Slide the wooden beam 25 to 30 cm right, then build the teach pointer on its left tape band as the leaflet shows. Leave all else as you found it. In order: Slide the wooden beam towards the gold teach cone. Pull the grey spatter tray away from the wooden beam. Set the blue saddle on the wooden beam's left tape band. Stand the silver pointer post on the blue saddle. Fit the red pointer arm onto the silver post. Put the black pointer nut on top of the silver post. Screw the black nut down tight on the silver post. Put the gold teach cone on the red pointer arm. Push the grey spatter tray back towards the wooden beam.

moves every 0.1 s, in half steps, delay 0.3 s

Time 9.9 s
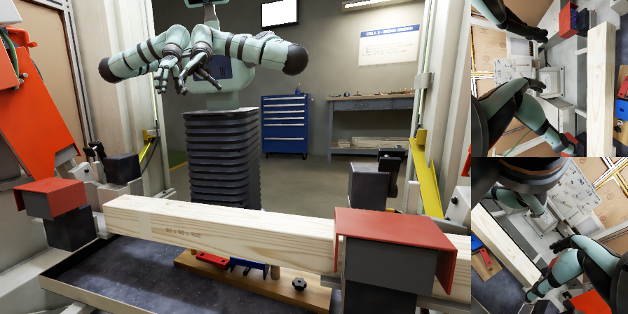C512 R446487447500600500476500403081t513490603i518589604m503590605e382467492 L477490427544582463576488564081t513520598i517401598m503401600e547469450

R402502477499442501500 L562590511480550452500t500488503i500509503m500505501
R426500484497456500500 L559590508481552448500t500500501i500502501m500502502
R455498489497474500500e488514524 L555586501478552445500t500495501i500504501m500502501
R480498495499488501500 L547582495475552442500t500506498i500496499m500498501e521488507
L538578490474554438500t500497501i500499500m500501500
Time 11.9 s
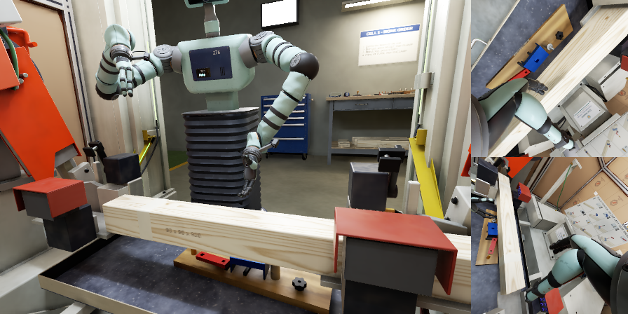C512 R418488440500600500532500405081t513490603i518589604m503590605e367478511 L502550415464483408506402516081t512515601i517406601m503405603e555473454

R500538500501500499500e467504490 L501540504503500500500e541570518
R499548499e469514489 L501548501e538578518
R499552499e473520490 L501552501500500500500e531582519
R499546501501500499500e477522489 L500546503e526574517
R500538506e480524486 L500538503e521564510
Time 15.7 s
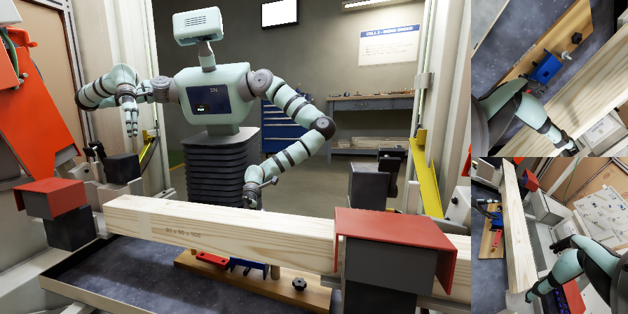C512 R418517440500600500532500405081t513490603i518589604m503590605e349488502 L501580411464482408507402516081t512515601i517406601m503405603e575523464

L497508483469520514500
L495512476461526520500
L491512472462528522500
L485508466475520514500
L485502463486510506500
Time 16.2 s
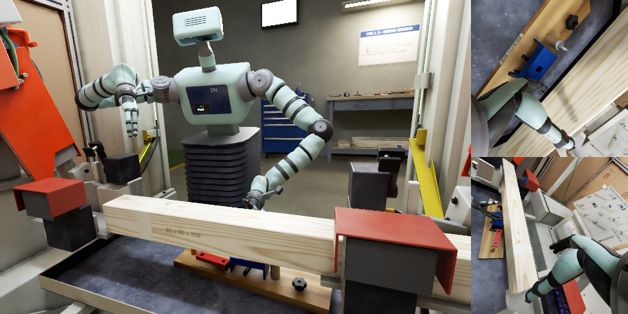C512 R418517440500600500532500405081t513490603i518589604m503590605e349488502 L499581406455457422522410537081t512515601i517406601m503405603e572528466

L490498470
L493496482
L497486492e496492484
L499478499
L500478500
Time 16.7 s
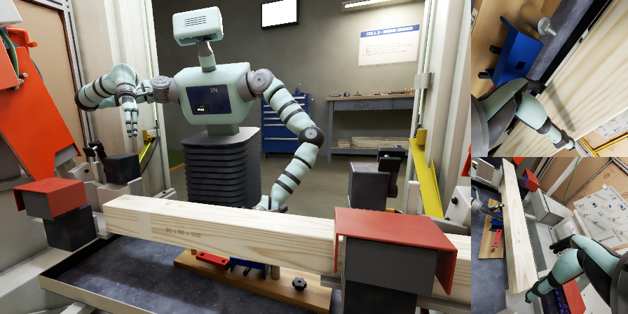C512 R418517440500600500532500405081t513490603i518589604m503590605e349488502 L496582398451444433533417546081t512515601i517406601m503405603e564532463

L499482501
hold
Li500504502m500505501
Li500506503m500506502
Lm500507502
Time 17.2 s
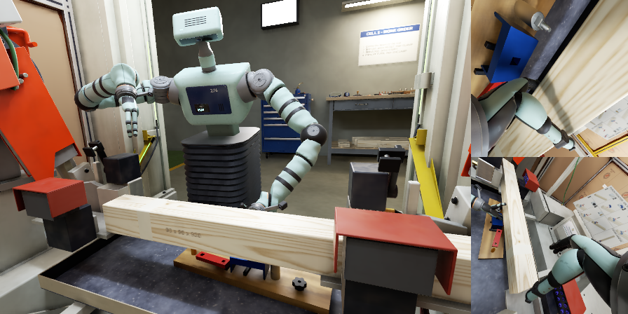C512 R418517440500600501532501405081t513490603i518589604m503590605e349488502 L496579398451445432532416545081t512515601i518402600m503401601e566529462

L500490500i500508503m500508502
L499484501m500509502
L497478503i501509504m500510503
L496480507i500511504m500512503
L492484511i500514505m500514504
L483486512i499516506m499517505
L478486512497502503500i498517507m498518505
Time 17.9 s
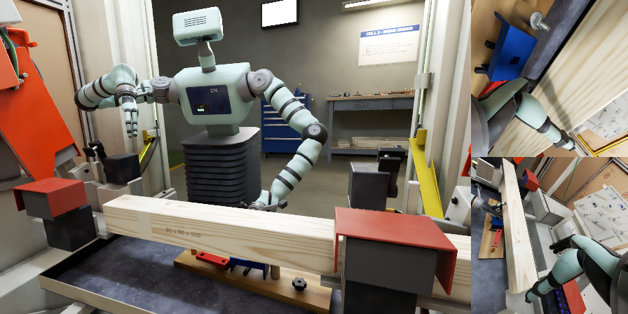C512 R418517439500600501532501405081t513490603i518589604m503590605e349488502 L496578399451446432531416544081t513516601i518399598m504398600e568528462

L472484512i497518507m497519505
L472484512i496519507m497520505
L479484507i496520507m496521505
Li496521507m497522504
Li497522507m497523504
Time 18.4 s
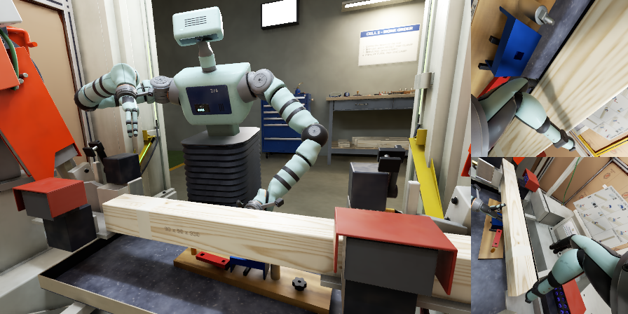C512 R418517439500600501532501405081t513490603i518589604m503590605e349488502 L492578401450446432531416544081t513516601i521400599m506399601e566530462

Li497522506
Li498523506m499523504
Lm500524503
Li499523506m500524503
Li500524506m500525503
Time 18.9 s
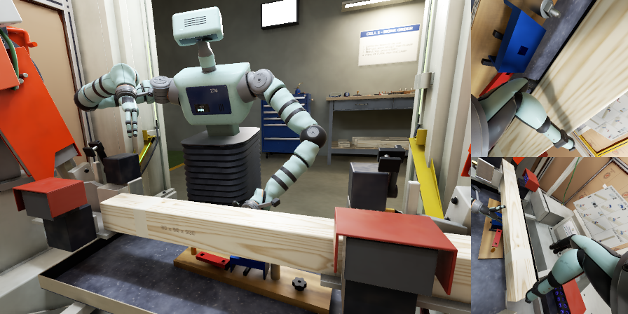C512 R418517439500600501532501405081t513490603i518589604m503590605e349488502 L491579402450447432531415543081t512516601i517403600m502402601e566530462

L490478502m501525503
L482478504i500525506
L469480509m501526503
L456482513i499525506
L441482518i499525506m500526503
L430480523i499526506
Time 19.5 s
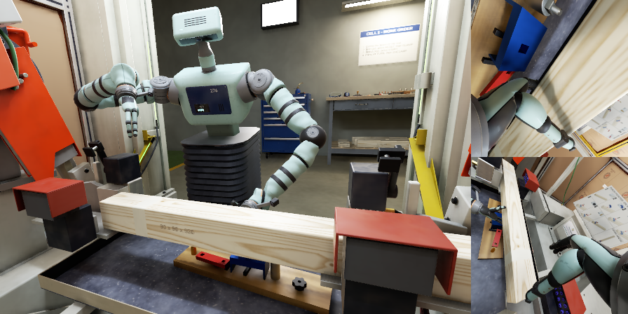C512 R418517439500600501532501405081t513490603i518589604m503590605e349488502 L489579402450447432531415543081t512516601i518404600m503403602e565531462

L420480528m499526503
L413480532e436528499
L410480532m499525502e431526499
L408480534e428526505
L408482534e427526506
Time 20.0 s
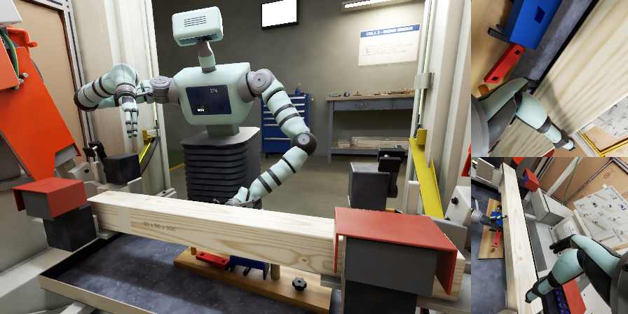C512 R418517439500600501532501405081t513490603i518589604m503590605e349488502 L472579408450447432531415543081t512516601i518406601m503405602e553538464

L410480532i499524505
L413480532m500524502
L417480531
L428482528i499523505
L442482522m501523502
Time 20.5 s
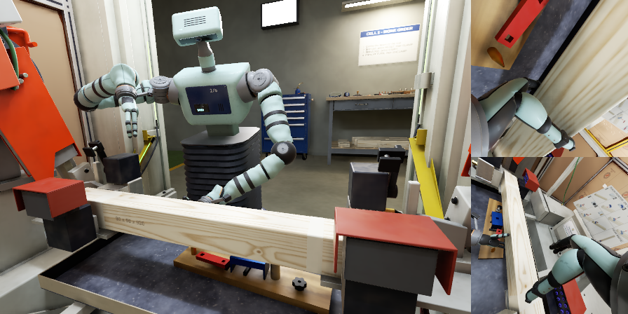C512 R418517439500600501532501405081t513490603i518589604m503590605e349488502 L448579417450447432531415544081t512516601i517407602m503406603e535545467

L461482515m501523502
L476482507t500501499i500522504m501522502
L489488503t500502499i500519504m501520502
L496496501t500501499i499520504
L499504501t499505497i499514502m500514500
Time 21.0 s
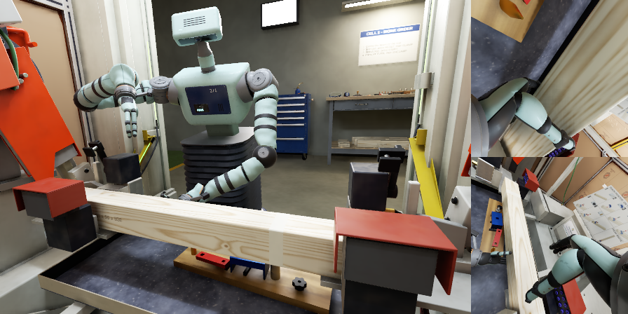C512 R417517440500600501532501405081t513490603i518589604m503590605e349488502 L433579423450447432531416544081t512516601i517407602m503406603e523547471

L500510500t498504497i499512501m500512499
L501508501t498504498i499507501m500508499
Lt501502499i499503500m500503499
Li499499499m500499499
Li499497499m499496499
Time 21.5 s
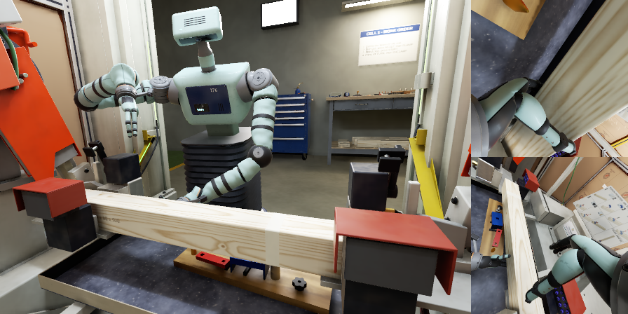C512 R418517440500600500532500405081t513490603i518589604m503590605e349488502 L431582423450445433532417545081t512520598i518412602m504412602e519547472

Li499494499m499494499
Li500491498m500490499
L506500508501498499500i501491497m500490498
L509502520504496499500i501493497
L513492532520484491500e517512520
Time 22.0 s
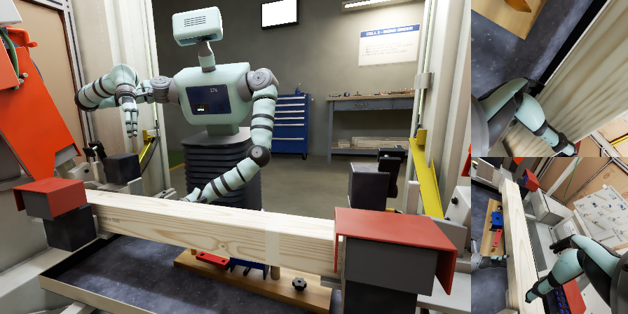C512 R418517440500600501532501405081t513490603i518589604m503590605e349488502 L431582423451444433533417545081t513522597i517408601m503409601e519547472

L516478544539470480500t500499501i500500501m500500501e523520537
L522470549555462489500t500497501i500502501m500500501e509526565
L527468549558452509500t500499500e490528588
L537470539553444538500t500495502i500504501m500501500
L544478526543438565500t500490504i500508504m500505501e487518582
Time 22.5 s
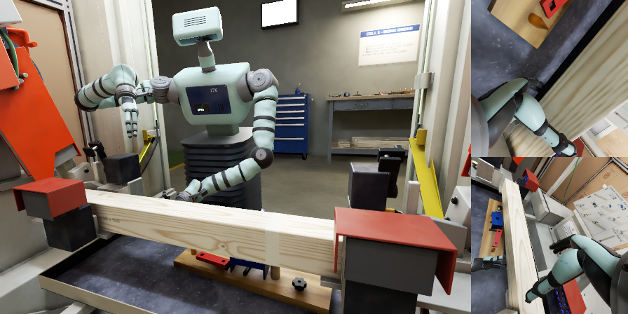C512 R418517440500600501532501405081t513490603i518589604m503590605e349488502 L434582429456460420520408534081t513521598i518400598m503400599e523550477

L548482519536432577500t500498502i500502502m500504503e495508548
L550482515535432579500t500498502i500503502m500506504e502504524
L548484511533432577500t500495502i500503502m500505503e506502511
L548488508532430576500t500495502i500506503m500506503e511500503
L550492507532430576500t500494502i500506503m500505502e514502505
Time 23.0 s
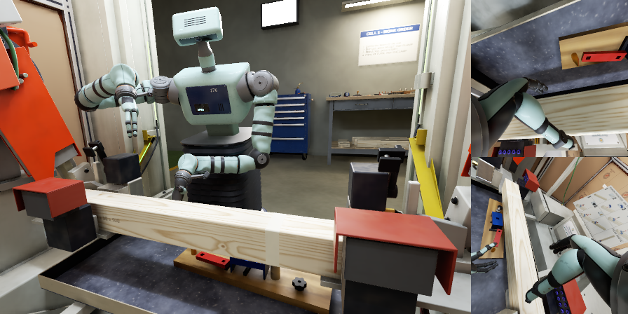C512 R418517440500600500532500405081t513490603i518589604m503590605e349488502 L448577438517505402557418506081t512514601i518407602m503404602e522556499

L551494502533428575500i500505502m500505501e519502513
L552496498532428573500t500492501i500509501m500509500e521502512
L554500497531428572500t500493501m500507500e537500502
L557504497531428572500t500494501i500506500m500510500e554500491
L558508498532430570500t500494500i500504499e562498496
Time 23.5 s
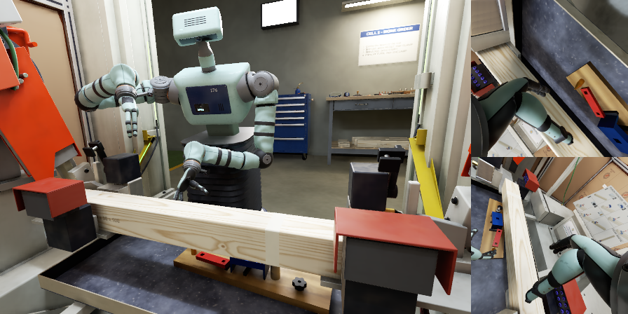C512 R418517440500600501532500405081t513490603i518589604m503590605e349488502 L461577441550555433586462533081t512509603i517413605m503411605e526556501

L559516499532436568500t500495500i500504500m500505500e558496523
L561524501530442563500t500494500i500506500m500506500e553494549
L564538506527452555500t500491500i500506500e556490552
L565556508527464546500t500494500i500506500m500506500
L567574512526478536500t500490500i500510500m500510500
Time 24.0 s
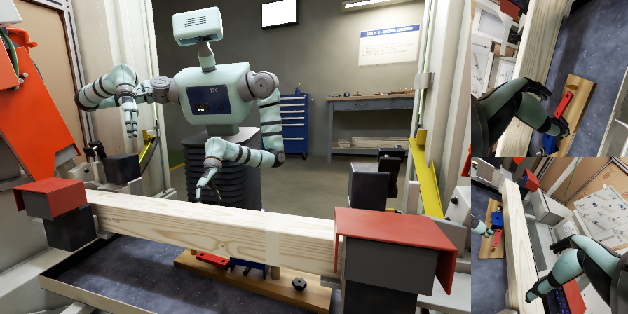C512 R418517440500600500532500405081t513490603i518589604m503590605e349488502 L477582442519598490556498583062t512498604i517424605m503424605e543556507

L567588515520492528500t500490500i500505500m500506500
L552582512514498520500t500496500i500505500m500505500
L534568508509500511500t500497500i500505500m500505500
L517552508503500506500i500502500m500501500
L509538511t501488498i500508499m500504499
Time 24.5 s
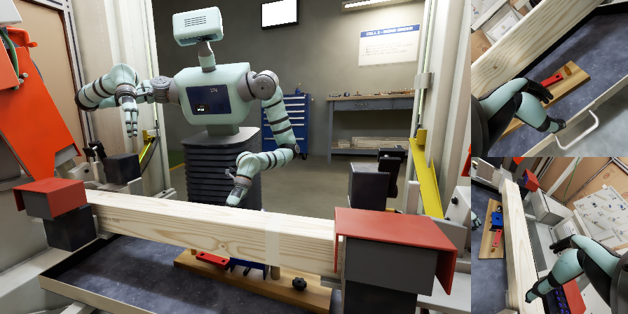C512 R418517440500600500532500405081t513490603i518589604m503590605e349488502 L493602445483597514536493593039t512486605i517434605m503434605e561550514

L507520521t500498500i500501500m500502500
L512504534t501492498i500506499m500504499
L518498548t500504501i500498501m500500501
L523500565i500503500
L528502577i500511499m500511499
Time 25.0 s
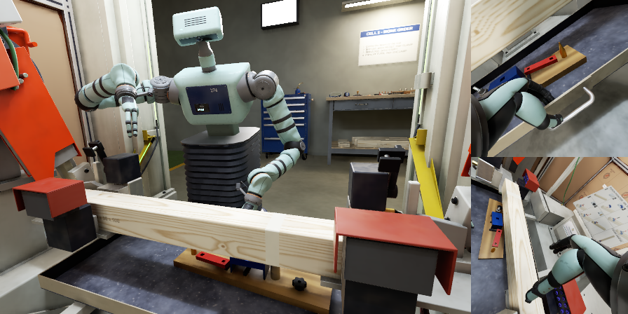C512 R418517440500600500532500405081t513490603i518589604m503590605e349488502 L497613449479596517536492593029t513480604i517439605m504438605e563549517

L529502579t500502500i500516499m500516498
L525502566i500518498m500519497
L518502548i500519498m500519496
L512502528i500517497m500517496
L506500514i499515497m500515496
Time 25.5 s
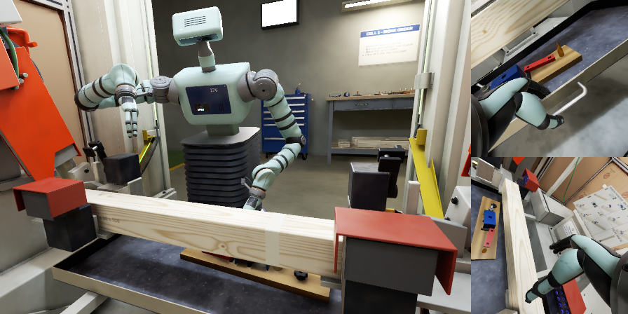C512 R418517440500600500532500405081t513490603i518589604m503590605e349488502 L503613464478596516536493593040t513483605i518430606m504429607e568543532

Lm500513496
hold
hold
L500488503
L499474496
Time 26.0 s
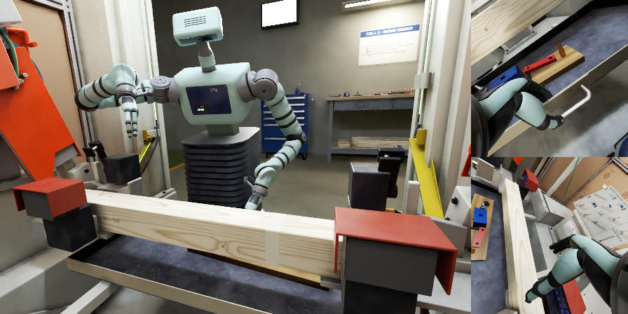C512 R418517440500600501532501405081t513490603i518589604m503590605e349488502 L505613468478596516536492593031t513483604i518439605m503439605e569542534

L490448479494500492500
L483422461486502480500t500501500i500507498m501507497
L484422439480502475500t500503500i501493501m500494501
L489440420478500473500t499500500i501491502m500491503
L505468404484500479500t500505500i500486502m500486503
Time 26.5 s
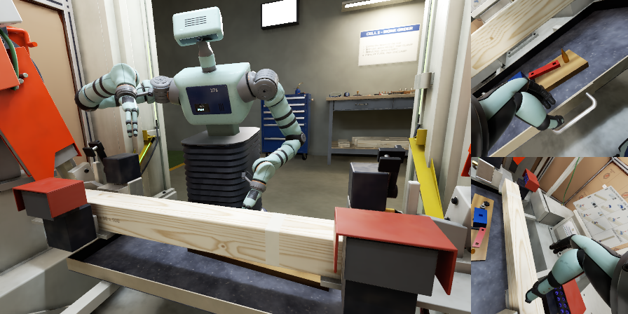C512 R418517440500600500532500405081t513490603i518589604m503590605e350488502 L503603463485598512536494593021t513483604i517449603m504449602e566543534

L523494394491500489500t500499500i500495501m500494501
L533508392497498497500t500505500i500492500m500492500
L536510398t500501500i500499500m500499500e515500408
L527506420t500506500i500494500m500494500e513496426
L519500449t500510500i500490500m500490500e507496453
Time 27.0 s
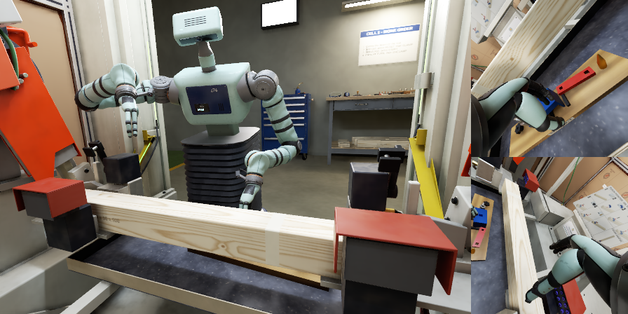C512 R418517440500600500532500405081t513490603i518589604m503590605e350488502 L506597436500600501536499593037t513485604i518436605m504436605e561550515

L510498476t500515500i500485500m500485500e500498477
L501500493t500514500i500487500m500486500e497500492
Li500491500e497502497
Lm500496500
L501498501
